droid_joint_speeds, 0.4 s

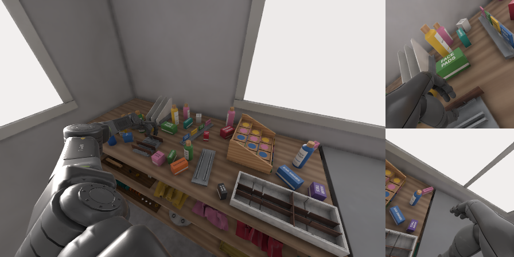R joints 108 33 -76 81 -107 91 -134, 572 -164 448, 0 0 -100, 100 0 0, 96, tips 15 -12 123, 21 106 124, 4 106 125, -13 107 122, -28 104 102. L joints 41 76 -61 45 120 -29 -34, 425 738 49, 8 2 -100, -95 -31 -9, 21, tips 15 -29 124, 24 -64 126, 6 -65 125, -10 -40 66, -21 -39 60. Torso joints 336. Base. Head 42 36. Camera 64 61 643, 59 54 -60, 67 -74 -1

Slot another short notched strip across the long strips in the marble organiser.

[0.00, 0.00, 0.00, 0.00, 0.00, 0.00, 0.00, 0.00, 0.000, 0.000, 0.000, 0.000, 0.000, 0.000, 0.000, 0.000, 0.000, 0.000, 0.000, 0.000, 0.000, 0.000, 0.000, -0.01, -0.01, 0.00, 0.00, 0.00, 0.01, 0.00, 0.79, 0.000, 0.000, 0.000, 0.000, 0.000, 0.000, 0.000, 0.000, 0.000, 0.000, 0.000, 0.000, 0.000, 0.000, 0.000, 0.000, 0.000, 0.000, 0.000, 0.00, 0.00]
